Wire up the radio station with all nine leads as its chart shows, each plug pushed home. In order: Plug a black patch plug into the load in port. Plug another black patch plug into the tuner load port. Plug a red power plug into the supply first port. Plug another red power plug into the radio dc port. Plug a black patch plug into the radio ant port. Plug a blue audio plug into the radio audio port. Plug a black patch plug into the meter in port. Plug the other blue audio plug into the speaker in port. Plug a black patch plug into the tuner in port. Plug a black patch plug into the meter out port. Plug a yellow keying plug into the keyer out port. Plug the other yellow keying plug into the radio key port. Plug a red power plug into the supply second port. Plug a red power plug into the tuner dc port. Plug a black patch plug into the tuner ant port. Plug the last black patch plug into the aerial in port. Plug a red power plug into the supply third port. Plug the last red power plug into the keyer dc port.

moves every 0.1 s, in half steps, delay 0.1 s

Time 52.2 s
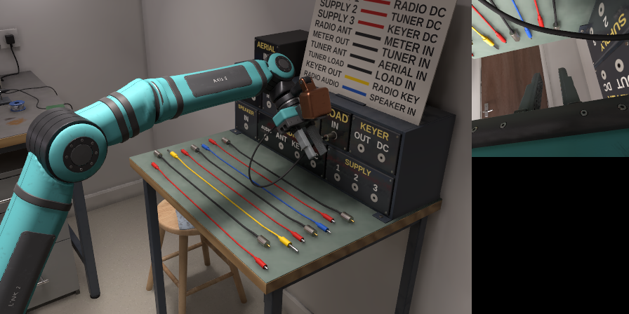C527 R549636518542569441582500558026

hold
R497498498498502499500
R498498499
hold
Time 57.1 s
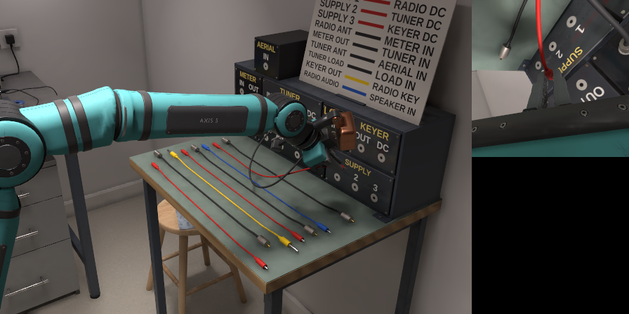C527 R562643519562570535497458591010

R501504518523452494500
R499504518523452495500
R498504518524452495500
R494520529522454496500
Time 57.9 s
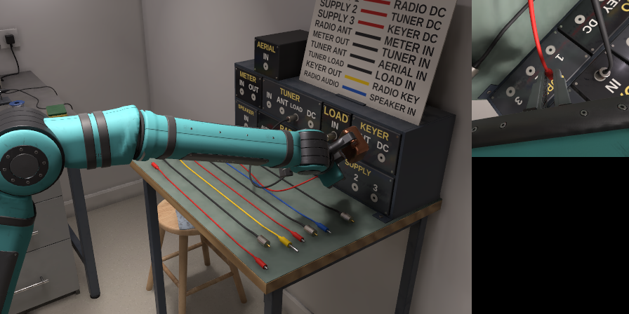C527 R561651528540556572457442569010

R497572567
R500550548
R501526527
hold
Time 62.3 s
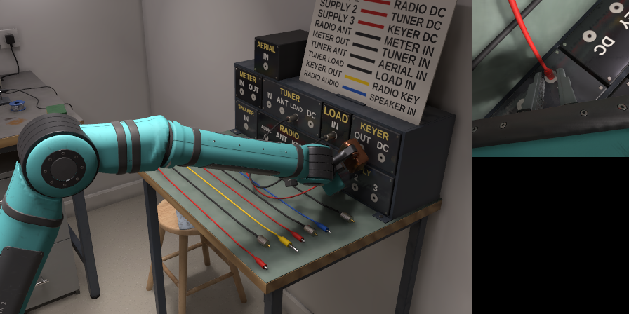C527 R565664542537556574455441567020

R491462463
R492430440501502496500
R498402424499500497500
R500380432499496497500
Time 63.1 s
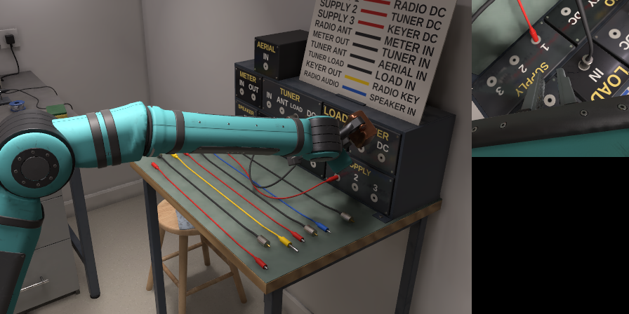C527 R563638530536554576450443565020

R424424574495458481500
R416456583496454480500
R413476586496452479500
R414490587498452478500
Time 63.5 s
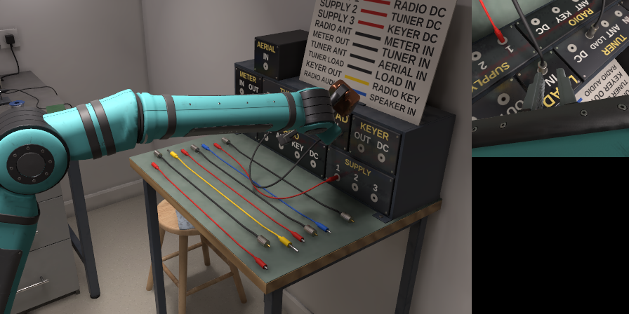C527 R552627541524553581431450553020

R414496586496452478500
R414500586496452479500
R414500586496452479500
R414502586497452479500
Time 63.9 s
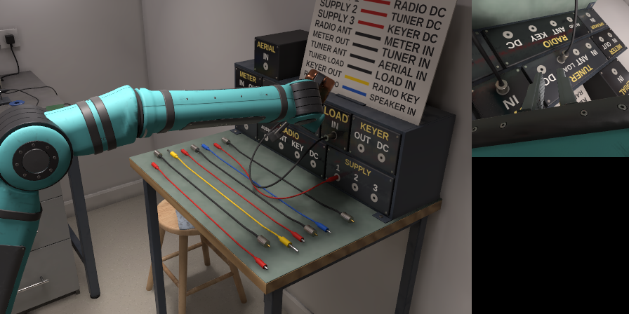C527 R539627554509553584415460534020

R412502585496452478500
R413504586496450478500
R414504585495450479500
R416512584497452478500
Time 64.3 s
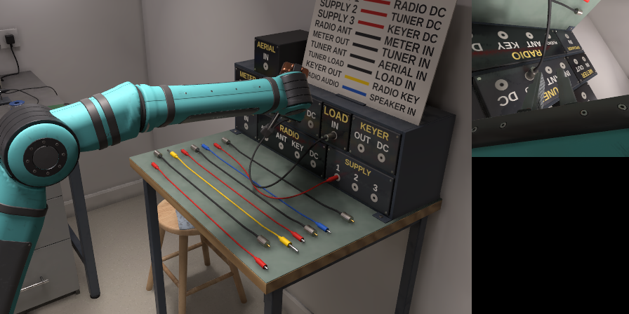C527 R526628568494555583405472512020

R415516584496452480500
R414522580496452480500
R415524581497452480500
R416530580496452480500
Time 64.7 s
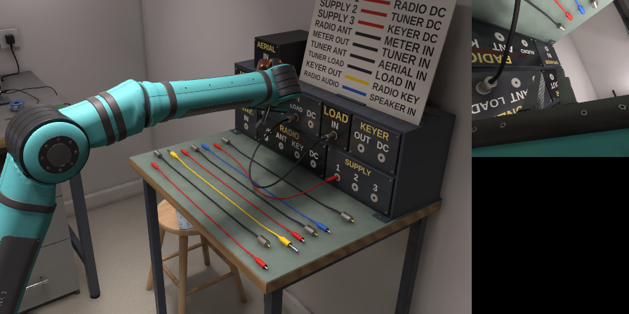C527 R514630581479559578402483487020

R418530580495452479500
R416530579497452479500
R419532578496452480500
R425528571496456482500
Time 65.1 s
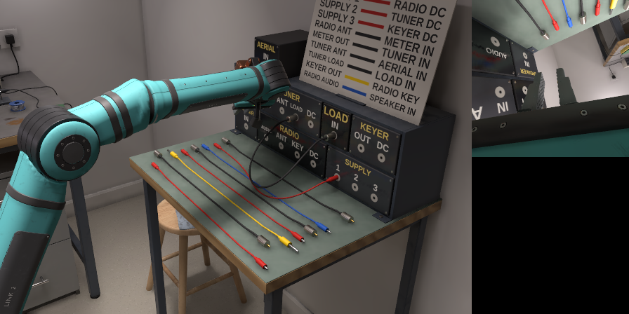C527 R501636593467564570407493463020

R436524561496464483500
R456516542499474488500
hold
hold
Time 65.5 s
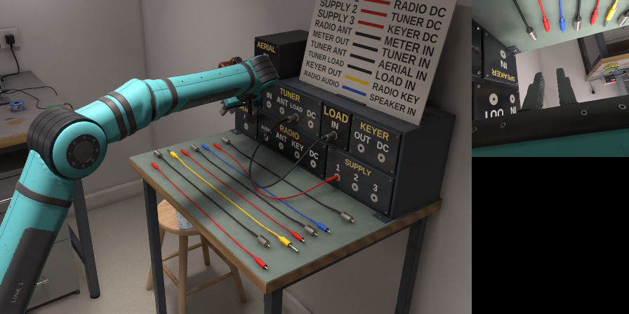C527 R492640603460568562416500446020

R494496501
hold
hold
hold
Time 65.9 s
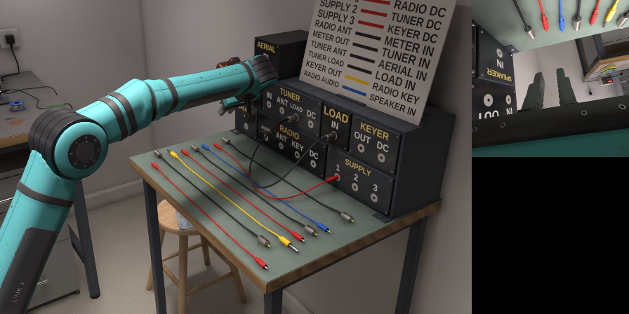C527 R491640603460568561417500445020

hold
R499498497
R502498497
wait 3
R496500499
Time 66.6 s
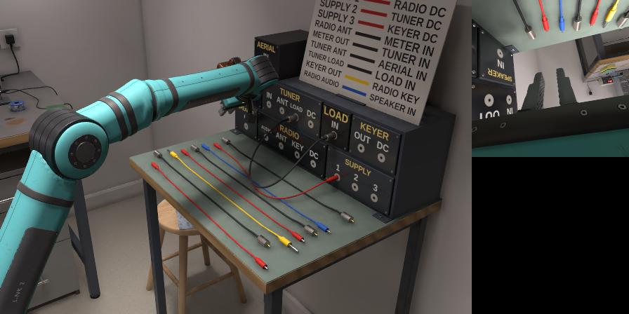C527 R491640603460568561417500445020

R485514512498502499500
R473534526498504499500
R468560534498506499500
R469582532500506500500
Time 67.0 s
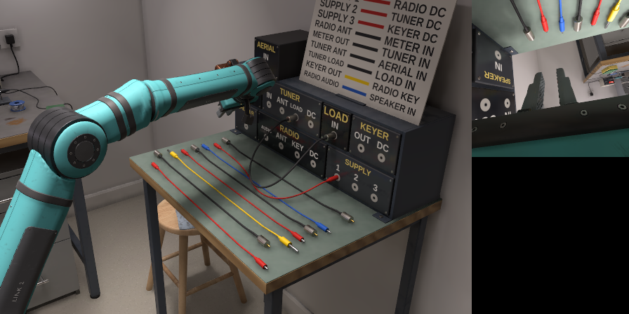C527 R489643605460568561416500446020

R478598524
R483606515
R489604510
R490594508
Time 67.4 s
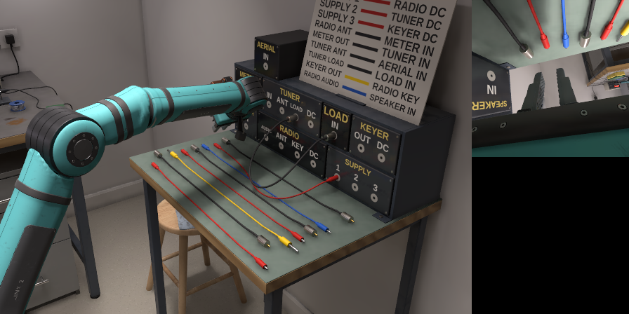C527 R486658609462568562415500447020

R493574507
R493554507
R495532504
hold
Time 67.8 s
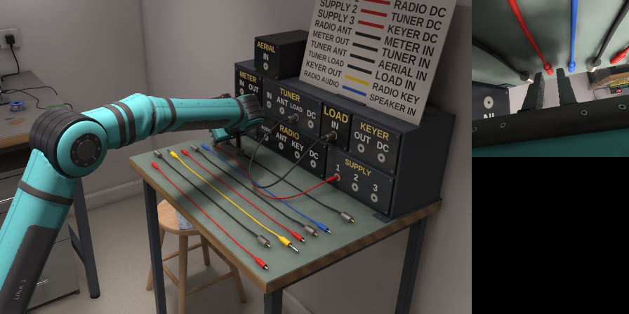C527 R484670611462568562415500447020

R498504499
hold
hold
hold
R499496497500500500479
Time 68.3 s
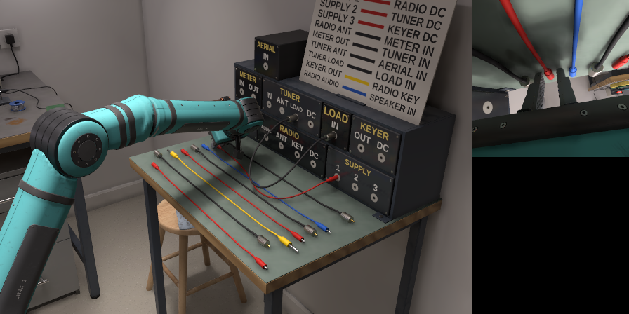C527 R484672611462568562415500447020

hold
hold
hold
R501492498
R501464498500502500500
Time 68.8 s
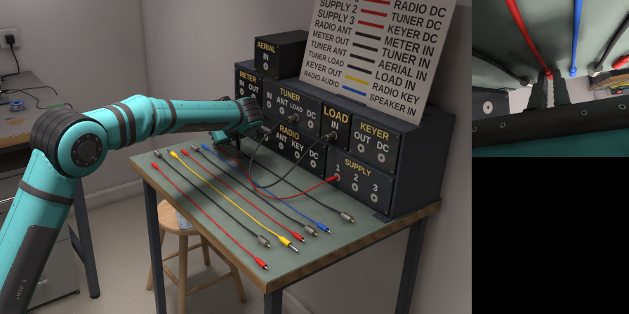C527 R484672611462568562415500447010

R503430495500504500500
R511394486500510500500
R523372477500518500500
R539374462500530500500
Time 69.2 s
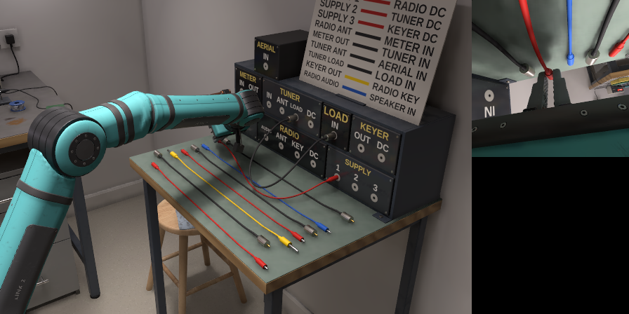C527 R485664611463569563414500449010

R552384451501540498500
R560408441501548498500
R564428439503552499500
R567446435500554500500
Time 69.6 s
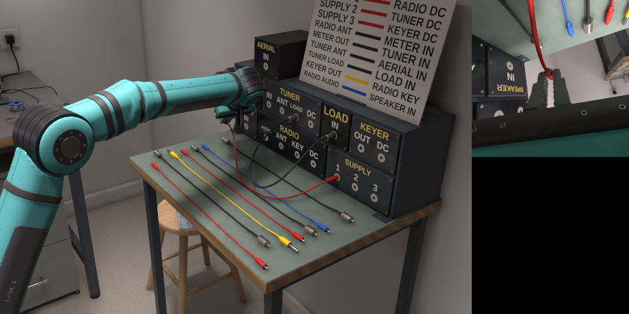C527 R492646605475569568406500465010

R569454435500554500500
R567458435500552500500
R566458434500552498500
R567458432500552498500
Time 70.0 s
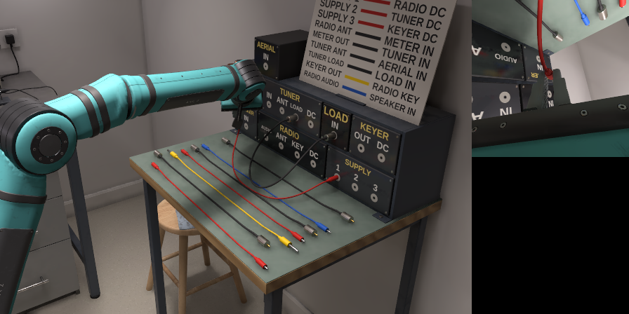C527 R502639595495568573400499493010

R566460432500554498500
R567460431500554498500
R567464430500554498500
R567470430500552498500
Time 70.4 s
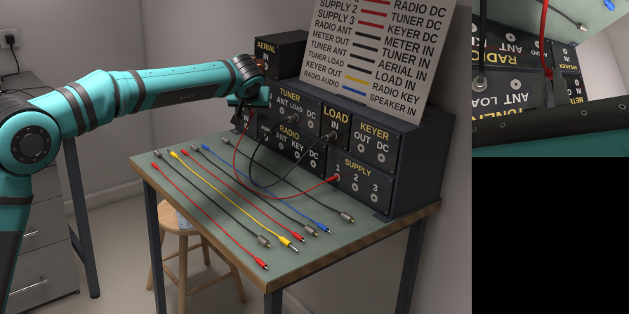C527 R513633585515568571402500521010

R567476430500552500500
R566486431500552500500
R565494429500552500500
R563502428499554498500
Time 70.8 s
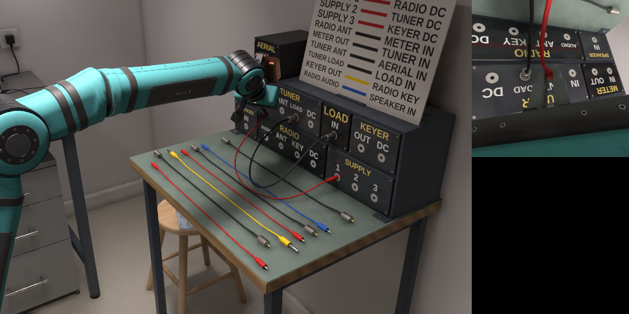C527 R524629574534568564412500547010

R565512426499554498500
R564536428499554498500
R564564430499550498500
R556596445499542499500
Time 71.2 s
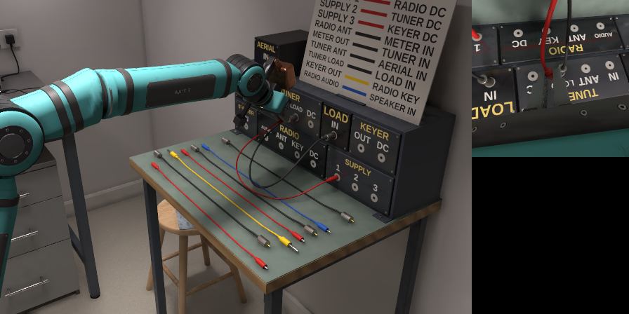C527 R534630563551568552429500570010

R546622463499530499500
R538632487500518500500
R534630505
R531608514500504500500
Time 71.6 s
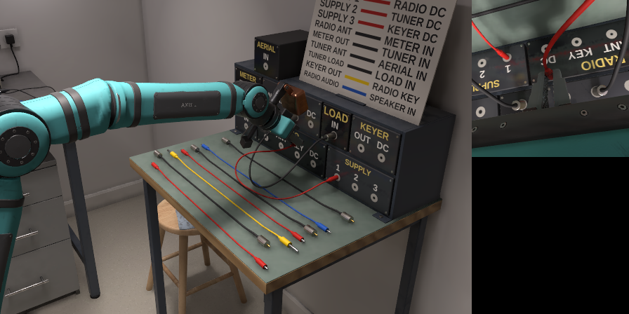C527 R542647556560568542443500582010

R528584516
R520548513
R510524507
hold
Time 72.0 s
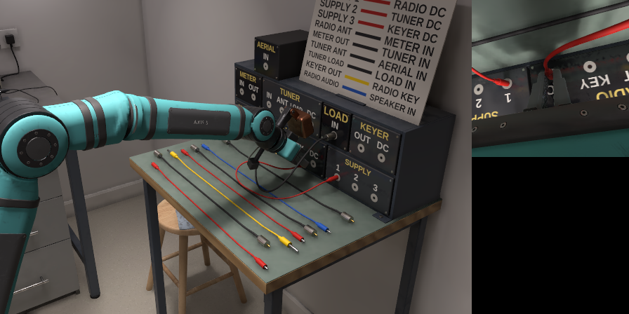C527 R547662559561568540445500583010

hold
hold
hold
hold
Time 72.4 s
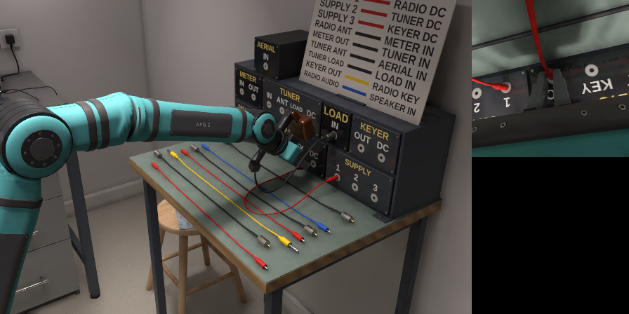C527 R547663559561568540445500583010

R503498502
R508498506
R512498508
R513498509
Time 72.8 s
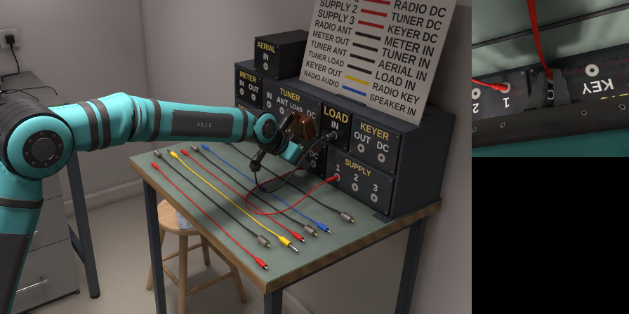C527 R548664559561568540445500583010

R513498509
R513498509
R513498509
R513500509
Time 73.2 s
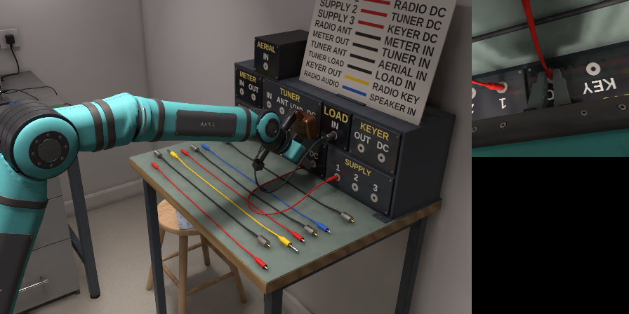C527 R550664561561569540445500583010

R517500511
R518500512
hold
hold
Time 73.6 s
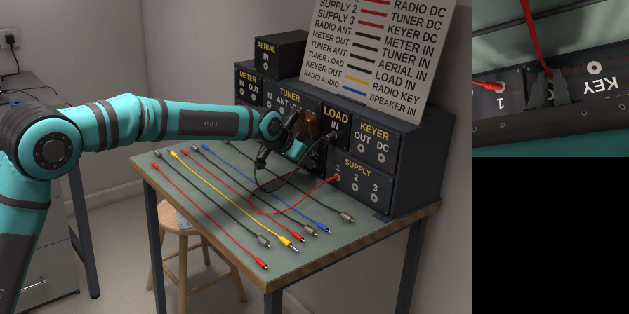C527 R551664562560569540445500583010

R505498503
R502498501
R500498500
hold
hold
